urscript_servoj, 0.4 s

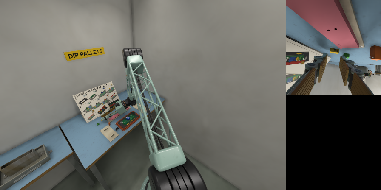R joints 32 63 104 82 66 14, 815 -133 42, 45 78 -42, -87 50 0, 37. Torso joints 155. Base. Camera 38 144 804, 55 -62 -56, -75 -66 0
servoj([0.5629, 1.1064, 1.8160, 1.4316, 1.1529, 0.2398])
rq_move(201)
set_torso([0.155])
set_base([0.000, 0.000, 0.0000])

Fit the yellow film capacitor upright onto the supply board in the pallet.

servoj([0.5625, 1.1310, 1.8115, 1.4494, 1.1484, 0.2180])
